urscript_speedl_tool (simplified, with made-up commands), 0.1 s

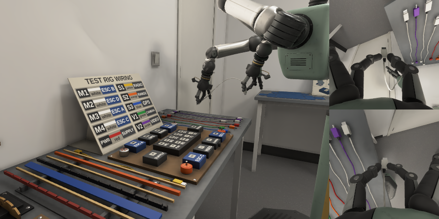R 229 243 1380, -18 96 22, 64 -5 77, 10, tips 0 -15 145, 23 102 129, 0 13 144, -23 102 129. L 476 146 1236, -20 92 33, -86 -1 -51, 10, tips 0 16 146, 23 -103 129, 0 -12 144, -23 -103 129. Base. Camera 317, 0 21 98, 100 0 0

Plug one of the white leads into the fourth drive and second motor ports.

right: speedl(in_tool([-0.181, 0.052, -0.117, -0.02, -0.60, 0.40]), a=5)
right: rq_move(255)
right: set_thumb([0.000, 0.000, 0.000])
right: set_index([0.000, 0.000, 0.000])
right: set_middle([0.000, 0.000, 0.000])
right: set_ring([0.000, 0.000, 0.000])
left: speedl(in_tool([-0.075, -0.095, -0.144, 0.24, -0.35, 0.71]), a=5)
left: rq_move(255)
left: set_thumb([0.000, 0.000, 0.000])
left: set_index([0.000, 0.000, 0.000])
left: set_middle([0.000, 0.000, 0.000])
left: set_ring([0.000, 0.000, 0.000])
set_base([0.000, 0.000, 0.00])
